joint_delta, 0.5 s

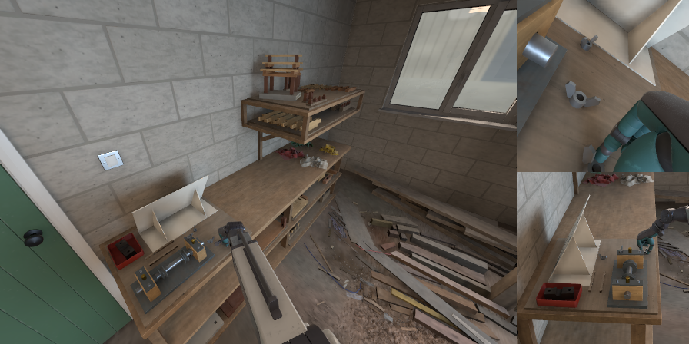R joints 18 73 53 14 -37 -22, 648 -147 827, 1 1 -100, 100 -7 0, 2, tips 15 29 122, 17 58 121, 6 35 84, -9 31 77, -18 32 68. Torso joints 682. Base. Camera 24 115 1685, 66 -53 -53, -62 -78 0

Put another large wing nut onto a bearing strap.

R499525493522468460498t502513496i501488496m500497492r500498493l502498492 B500500500
